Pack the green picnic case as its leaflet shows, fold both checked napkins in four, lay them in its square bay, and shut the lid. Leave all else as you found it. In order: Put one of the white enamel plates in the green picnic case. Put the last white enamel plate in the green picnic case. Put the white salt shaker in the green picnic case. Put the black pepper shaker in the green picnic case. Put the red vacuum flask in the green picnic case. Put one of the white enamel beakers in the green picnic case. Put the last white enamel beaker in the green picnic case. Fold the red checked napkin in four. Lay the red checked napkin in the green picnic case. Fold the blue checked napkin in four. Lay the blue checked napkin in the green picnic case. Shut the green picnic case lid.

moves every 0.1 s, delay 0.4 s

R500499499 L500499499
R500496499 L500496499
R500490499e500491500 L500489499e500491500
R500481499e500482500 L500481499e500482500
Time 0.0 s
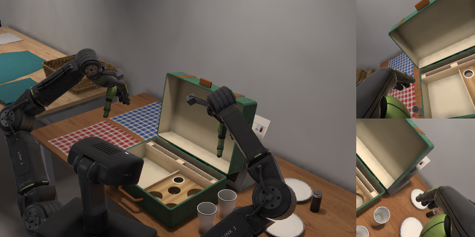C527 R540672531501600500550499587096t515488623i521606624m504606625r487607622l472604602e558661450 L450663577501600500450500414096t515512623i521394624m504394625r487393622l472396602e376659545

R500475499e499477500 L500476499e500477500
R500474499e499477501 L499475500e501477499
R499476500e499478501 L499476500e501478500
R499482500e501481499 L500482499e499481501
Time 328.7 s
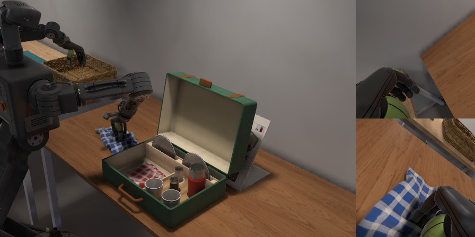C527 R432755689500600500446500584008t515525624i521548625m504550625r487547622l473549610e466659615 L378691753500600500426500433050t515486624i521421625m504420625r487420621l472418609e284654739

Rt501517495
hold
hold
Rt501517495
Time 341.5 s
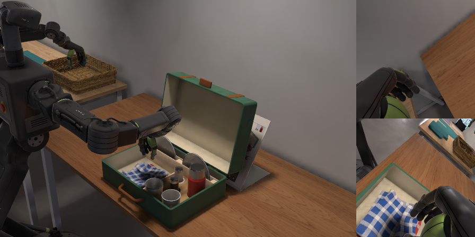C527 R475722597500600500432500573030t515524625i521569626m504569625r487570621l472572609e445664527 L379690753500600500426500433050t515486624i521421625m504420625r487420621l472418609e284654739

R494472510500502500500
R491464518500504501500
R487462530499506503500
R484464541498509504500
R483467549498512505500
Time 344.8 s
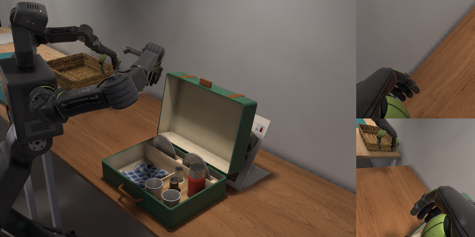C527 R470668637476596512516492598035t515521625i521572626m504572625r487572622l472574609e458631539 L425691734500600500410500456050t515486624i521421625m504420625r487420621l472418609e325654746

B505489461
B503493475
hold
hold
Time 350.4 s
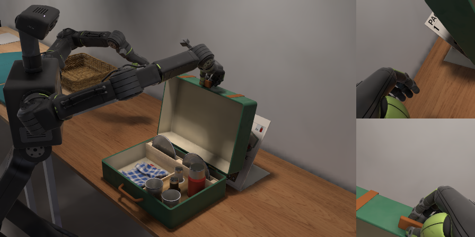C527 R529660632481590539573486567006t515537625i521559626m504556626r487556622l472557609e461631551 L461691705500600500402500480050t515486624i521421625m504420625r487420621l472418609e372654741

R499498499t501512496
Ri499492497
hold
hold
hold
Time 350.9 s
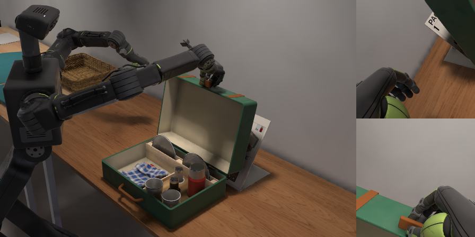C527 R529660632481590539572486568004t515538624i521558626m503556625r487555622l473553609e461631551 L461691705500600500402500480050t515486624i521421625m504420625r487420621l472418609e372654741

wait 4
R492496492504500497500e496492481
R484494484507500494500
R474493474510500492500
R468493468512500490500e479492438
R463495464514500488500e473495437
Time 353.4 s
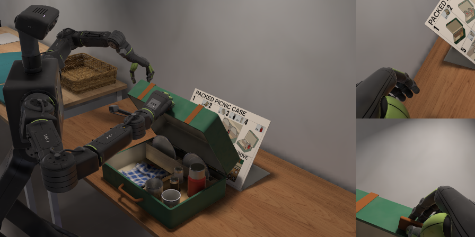C527 R486668593521554582545420541004t515538624i521558626m503556625r488554622l473553609e422665483 L461691705500600500402500480050t515486624i521421625m504420625r487420621l472418609e372654741

R488509488504501495500m501497499r500497498
R488509488504501496500
R486512486505500495500
R479523480507501491500
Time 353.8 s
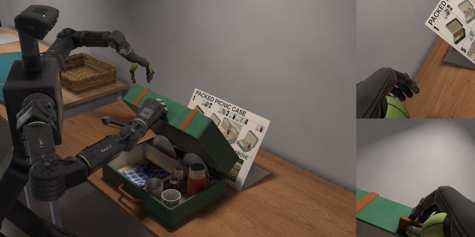C527 R481672588525548584539416537004t515538624i521558626m503556625r488554622l473553609e415670480 L461691705500600500402500480050t515486624i521421625m504420625r487420621l472418609e372654741

R474534474510502488500
R473540473511503487500
R475543474511503487500
R478544477511502488500t499512496i500494498m500498499r501498499
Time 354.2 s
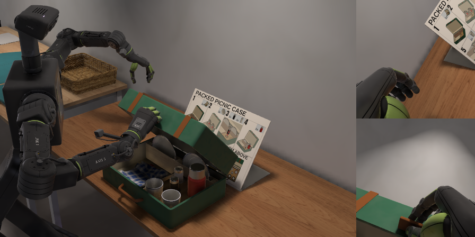C527 R476678583529541587533411531004t515538625i521557625m504556625r487554621l473553609e409667478 L462691705500600500402500480050t515486624i521421625m504420625r487420621l472418609e372654741

R481544480510501489500
R484541484509501490500
R487537487509501491500e490545510
R489535490508501492500
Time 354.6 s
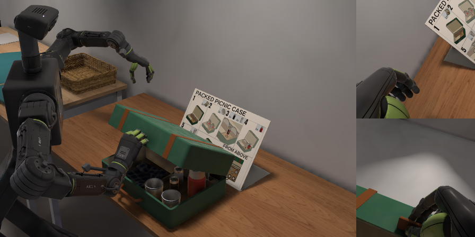C527 R465695573539521590517403515004t516537625i521557625m504556625r487554621l473553609e407667478 L461691705500600500402500480050t515486624i521421625m504420625r487420621l472418609e372654741

R491533492507501493500
R493527493506500494500
R494522495505500495500i500496499
R496517496504500496500
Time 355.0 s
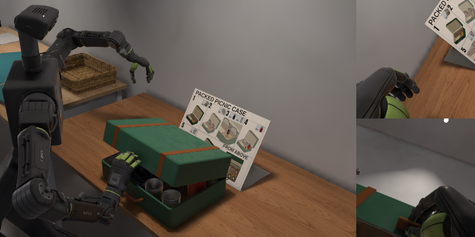C527 R460711568543503590503400502004t516537625i521556625m504556625r488554621l473553609e404685481 L461691705500600500402500480050t515486624i521421625m504420625r487420621l472418609e372654741

R497512497503500497500t498514495
R497509498502500498500
R498507498502500498500
R498506498t499513496
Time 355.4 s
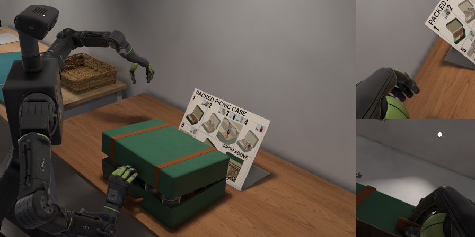C527 R457721566544493589495400495004t516536625i521556625m504556625r488554621l473553609e401700486 L461691705500600500402500480050t515486624i521421625m504420625r487420621l472418609e372654741

R498505498501499499500
R498504498501499499500
R498504499t499514495
R499503499501500499500
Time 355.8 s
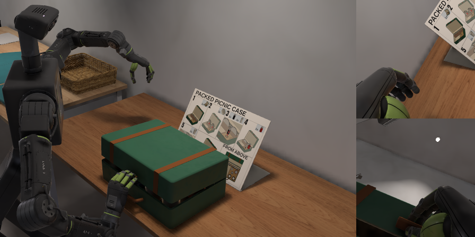C527 R457726566545488589491401492004t516537625i521556625m504556625r488555622l473553609e401705490 L461691705500600500402500480050t515486624i521421625m504420625r487420621l472418609e372654741

R499504499501500499500
R498504499501499499500
R498504499502499499500
R499503499
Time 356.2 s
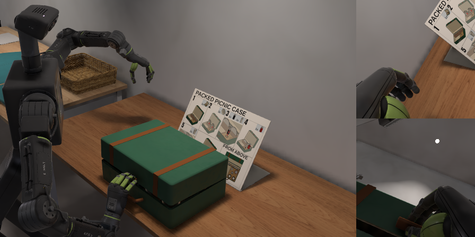C527 R457728565545487588490401491004t516536625i521556625m504556625r488555622l473553609e401707491 L461691705500600500402500480050t515486624i521421625m504420625r487420621l472418609e372654741

R499503499501499499500
R498502499
R499501499
R499500499
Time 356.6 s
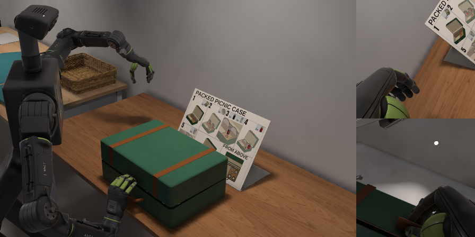C527 R457731565545485588488401489004t516537625i521556625m504556625r488555622l473553609e400710493 L461691705500600500402500480050t515486624i521421625m504420625r487420621l472418609e372654741

Ri500497499
hold
hold
R499500499
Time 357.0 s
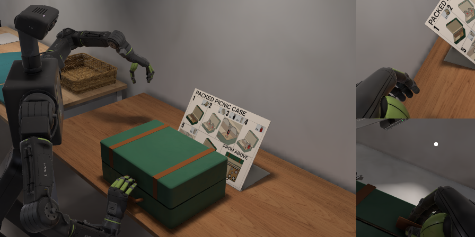C527 R457732565545484588488401489004t516537625i521556625m504556625r488555622l473553609e401711494 L461691705500600500402500480050t515486624i521421625m504420625r487420621l472418609e372654741

R499501499
R499501499
R499501499
hold
R499500499
Rr500497498
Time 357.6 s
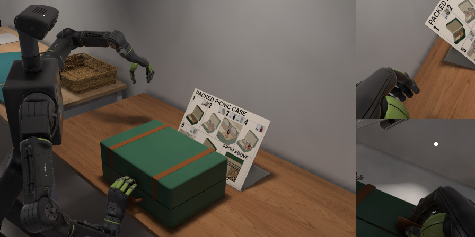C527 R456732565545484588488401488004t516537625i521556625m504556625r488555622l473553609e401711494 L461691705500600500402500480050t515486624i521421625m504420625r487420621l472418609e372654741

hold
R499499499500500500500
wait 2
Rr500498499
Rt499511496
Rt499505499i500499500m500499500r500499500
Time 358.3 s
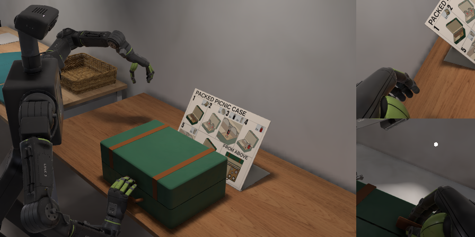C527 R456733565545484588487401488004t516537625i521556625m504556625r487555621l473553609e401712495 L461691705500600500402500480050t515486624i521421625m504420625r487420621l472418609e372654741

Rt500499500i500501500m500501500r500501500l500501500
Rt500497500i500503500m500503500r500503500l500503500
Rt500496500i500505500m500505500r500505500l500505500
Rt500493499i500506500m500507500r500507500l500511500
Rt500495500r500506500
R500500501t500498500l500507500
hold
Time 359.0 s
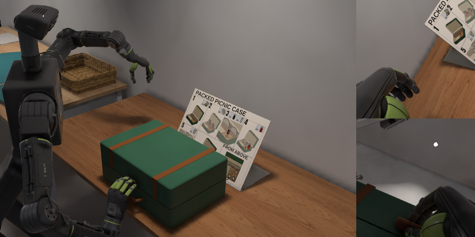C527 R456733565545484588487402488009t516534625i522558626m504558625r487557621l473555609e400711494 L461691705500600500402500480050t515486624i521421625m504420625r487420621l472418609e373654741

hold
Rl500501500
Rt499500500
hold
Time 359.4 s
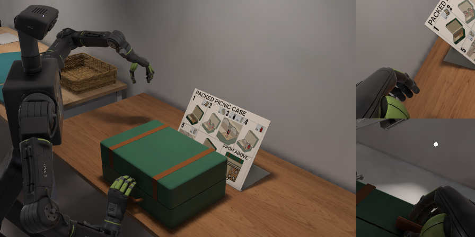C527 R457733565545484588487401488019t516529625i522563626m504564625r487564621l473565609e401712495 L461691705500600500402500480050t515486624i521421625m504420625r487420621l472418609e372654741

R500500502
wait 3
R496499497
R492499493
R488498488
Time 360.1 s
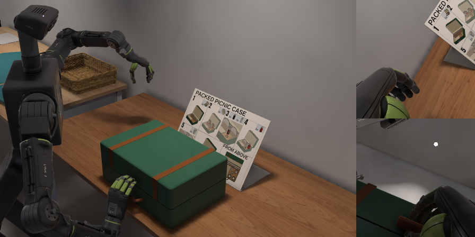C527 R457733565545484588487401488019t515529625i522564626m504564625r487564621l473566609e401712495 L461691705500600500402500480050t515486624i521421625m504420625r487420621l472418609e372654741

R484497485
R482491484
R482484484
R484478485
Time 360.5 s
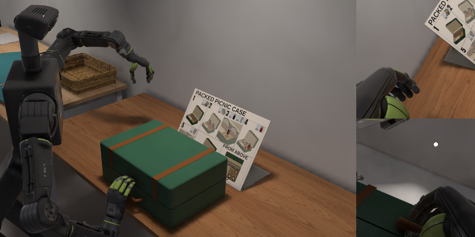C527 R455733564545484588488401488019t515529625i522564626m504564625r487564621l473566609e400711494 L461691705500600500402500480050t515486624i521421625m504420625r487420621l472418609e372654741

R487475488
R490478491
R493485495501499500500
R497492498
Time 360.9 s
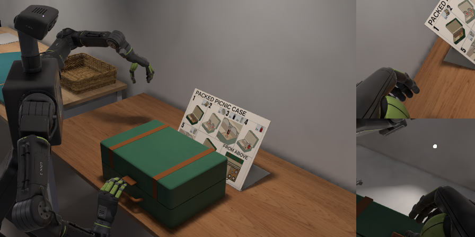C527 R448729557545484588488401488019t515529625i522564626m504564625r487564621l473566609e397704489 L461690705500600500402500480050t515486624i521421625m504420625r487420621l472418609e372654741

R499497499
hold
hold
hold
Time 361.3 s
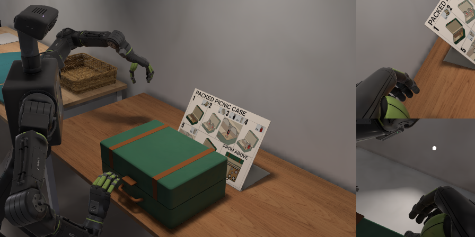C527 R444721553545484588488401488019t515529625i522564626m504564625r487564621l473566609e396694483 L461690705500600500402500480050t515486624i521421625m504420625r487420621l472418609e372654741

hold
hold
hold
hold
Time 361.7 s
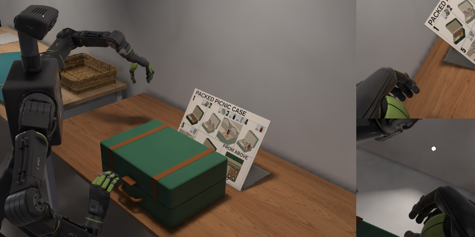C527 R443720553544484588488402488019t515529625i522564626m504564625r487564621l473566609e396694483 L461690705500600500402500480050t515486624i521421625m504420625r487420621l472418609e372654741

hold
hold
hold
hold
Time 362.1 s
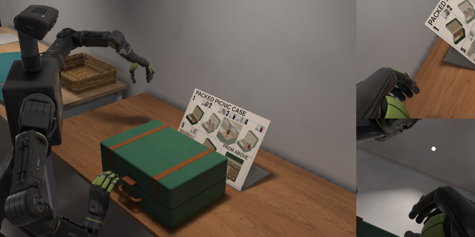C527 R443720553544483588488402488019t515529625i522564626m504564625r487564621l473566609e396694483 L461690705500600500402500480050t515486624i521421625m504420625r487420621l472418609e372654741

done
